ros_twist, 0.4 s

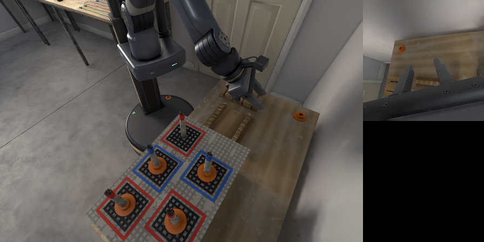R 636 150 222, 46 54 -71, 66 -74 -14, 44. Base. Camera 850 -227 609, -56 27 -79, 50 86 -6

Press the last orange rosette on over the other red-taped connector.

twist: {linear: {x: 0.015, y: 0.260, z: -0.120}, angular: {x: -0.04, y: -0.06, z: 0.33}}
gripper: {position: 0.044}
cmd_vel: {linear: {x: 0.000, y: 0.000}, angular: {z: 0.000}}
